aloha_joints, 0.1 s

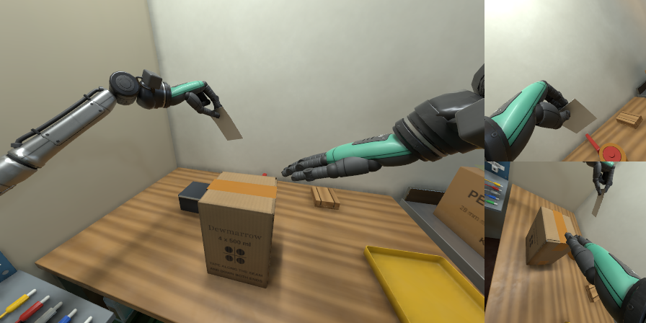R joints 75 56 -25 129 89 -96 22, 405 -152 258, 4 4 -100, 74 67 6, 29, tips 56 104 74, 27 143 97, 5 153 102, -17 144 97, -40 122 85. L joints 97 41 -55 80 102 -43 -5, 662 83 381, 36 -61 -70, -59 43 -68, 0, tips 12 -43 123, 19 -53 125, 2 -52 124, -10 -43 56, -22 -42 51. Torso joints 205. Base. Head 1 13. Camera 174 2 438, 92 2 -40, 2 -100 0
[1.689, 0.722, -0.956, 1.395, 1.774, -0.750, -0.095, 0.00, 0.012, -0.043, 0.123, 0.019, -0.053, 0.125, 0.002, -0.052, 0.124, -0.010, -0.043, 0.056, -0.022, -0.042, 0.051, 1.302, 0.973, -0.435, 2.251, 1.557, -1.672, 0.384, 0.31, 0.056, 0.104, 0.074, 0.027, 0.143, 0.097, 0.005, 0.153, 0.102, -0.017, 0.144, 0.097, -0.040, 0.122, 0.085, 0.205, 0.000, 0.000, 0.000, 0.020, 0.235]

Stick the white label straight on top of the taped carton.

[1.643, 0.655, -0.880, 1.308, 1.971, -0.798, -0.354, 0.00, 0.012, -0.064, 0.113, 0.020, -0.038, 0.117, 0.005, -0.039, 0.116, -0.011, -0.043, 0.056, -0.021, -0.041, 0.051, 1.306, 0.972, -0.435, 2.250, 1.559, -1.675, 0.386, 0.31, 0.055, 0.104, 0.075, 0.027, 0.143, 0.098, 0.005, 0.153, 0.102, -0.017, 0.144, 0.098, -0.039, 0.122, 0.085, 0.204, 0.000, 0.000, 0.000, 0.020, 0.235]
